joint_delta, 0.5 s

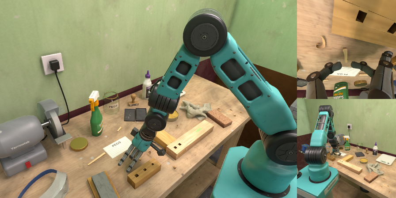R joints -17 41 128 3 -8 -76, 456 120 839, 33 5 -94, -6 100 3, 18, tips 0 -17 108, 19 82 112, 0 16 109, -19 82 112. Camera 148 597 1466, 41 -73 -54, -85 -52 7

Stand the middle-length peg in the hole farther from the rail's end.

R501535494500470501501t500500500i500503497m500501500r500503497
